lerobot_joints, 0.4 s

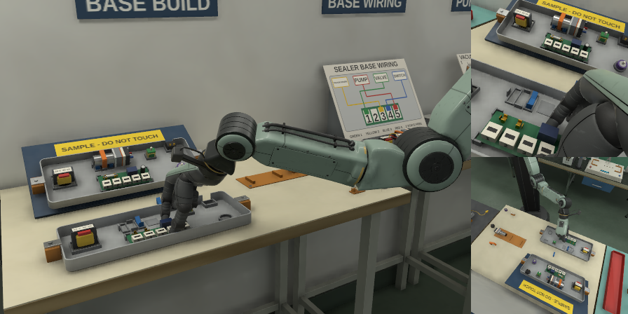R joints -32 29 75 -26 -70 70, 719 331 27, 19 30 -94, 87 -49 2, 22, tips 19 27 148, 20 82 150, 8 54 76, -13 51 67. Torso joints 661. Base. Camera 140 917 439, 54 -78 -31, -82 -57 -2
{"j1.pos": -32.5, "j2.pos": 28.8, "j3.pos": 75.1, "j4.pos": -25.7, "j5.pos": -69.8, "j6.pos": 70.3, "grip.pos": 19, "thumb_x.pos": 19.1, "thumb_y.pos": 27.2, "thumb_z.pos": 148.3, "index_x.pos": 20.0, "index_y.pos": 82.1, "index_z.pos": 149.7, "middle_x.pos": 8.4, "middle_y.pos": 53.9, "middle_z.pos": 75.5, "ring_x.pos": -13.4, "ring_y.pos": 51.4, "ring_z.pos": 67.1, "t1.pos": 660.5, "forward.pos": 0.0, "left.pos": 0.0, "turn_left.pos": 0.0}

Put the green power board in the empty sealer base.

{"j1.pos": -32.4, "j2.pos": 29.0, "j3.pos": 76.7, "j4.pos": -25.5, "j5.pos": -71.3, "j6.pos": 69.5, "grip.pos": 21, "thumb_x.pos": 19.0, "thumb_y.pos": 25.3, "thumb_z.pos": 148.0, "index_x.pos": 20.0, "index_y.pos": 83.2, "index_z.pos": 149.7, "middle_x.pos": 8.4, "middle_y.pos": 54.1, "middle_z.pos": 76.2, "ring_x.pos": -13.4, "ring_y.pos": 51.0, "ring_z.pos": 67.4, "t1.pos": 660.7, "forward.pos": -0.1, "left.pos": 0.0, "turn_left.pos": 0.0}
